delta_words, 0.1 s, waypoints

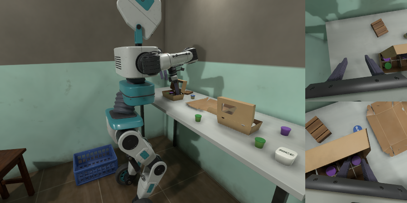R 210 346 1246, 25 97 -1, -6 0 -100, 41. L 113 251 1499, 22 97 11, 46 0 -89, 70. Base. Camera 390, 0 31 95, 100 1 0

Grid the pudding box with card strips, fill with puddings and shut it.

R up 1 ccw 1 L right 0 cw 1 B500500500
